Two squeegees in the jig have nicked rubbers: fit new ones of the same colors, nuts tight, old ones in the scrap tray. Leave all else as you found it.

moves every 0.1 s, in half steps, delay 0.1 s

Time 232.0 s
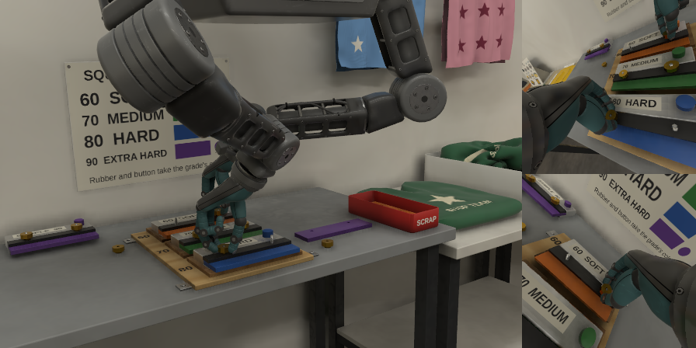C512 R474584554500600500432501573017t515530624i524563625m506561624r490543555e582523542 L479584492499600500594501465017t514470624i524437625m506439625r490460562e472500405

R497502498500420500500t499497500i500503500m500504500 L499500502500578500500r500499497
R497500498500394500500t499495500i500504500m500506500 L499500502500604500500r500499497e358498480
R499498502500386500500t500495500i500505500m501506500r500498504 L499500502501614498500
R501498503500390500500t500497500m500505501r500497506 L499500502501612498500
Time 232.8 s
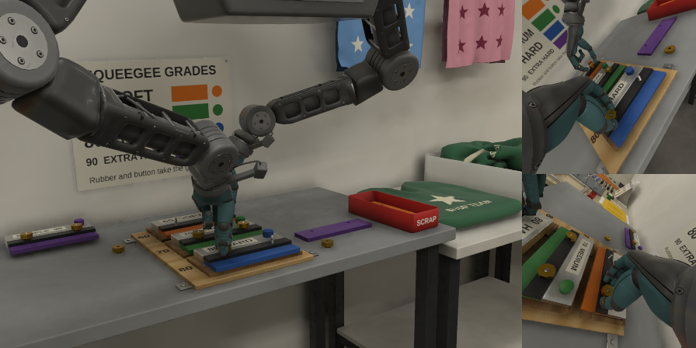C512 R474585553500600500408500461030t514524624i524570625m506569625r490539563e577505588 L479584493498600501499501400017t515469624i523436625m506439625r490458557e425498405

R500500500498414499500r500501501 L502500501499584497500
R500500500498418499500 L502500501499582497500
R499500497498418499500 L500500500499580497500
R498498499498418499500 L502500501500580500500
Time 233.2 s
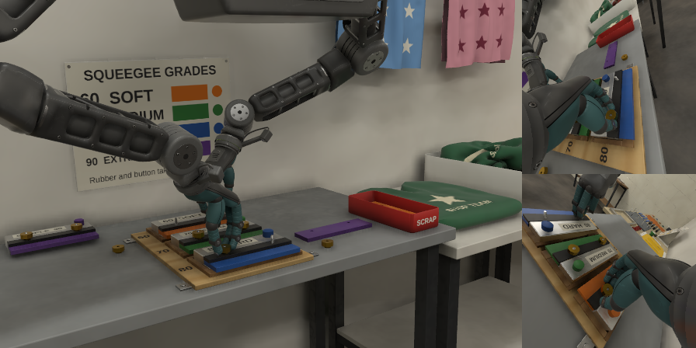C512 R474585554500600500446500416030t514524624i524570625m506569625r490540566e562498599 L480584493499600501442500418017t514469624i523436625m506439625r490457556e404497419

R498498499500418500500t501504500i500495500m500496500 L502500501500580500500
R498500499500418500500m500495500 L502500501498584499500
R500500500500416500500t500504500i500494500m500495500 L502500501498586499500
R500500500500416500500t500503500i500495500m500495500 L500500500498586499500
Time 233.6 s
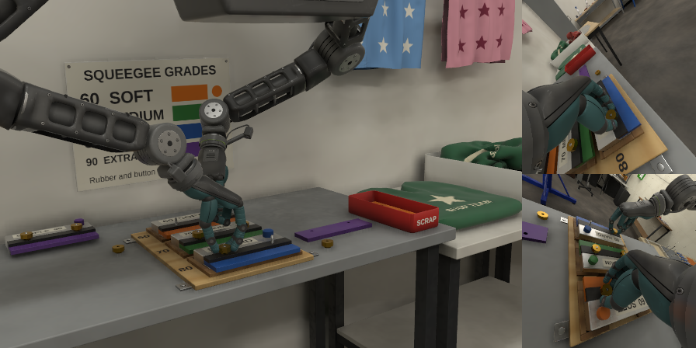C512 R474584554500600500492500400026t515526624i524567626m506567625r490541566e547498600 L480584493499600502411500455017t515469624i523436625m506439625r490457556e391497438

R500500500500424500500t500503500 L501500498498578499500
R500500500501444498500t500504500i499499500m500501500 L501500498497558501500t500492498i500504499m500503499
R500500500501490498500t500503499i499497499m500499499e486496501 L503500499497512501500t500498500i500501500m500501500
R500502500500536500500t500507498i499495498m500496498r500500498 L503500499498466499500t500501500i500499500m500499500
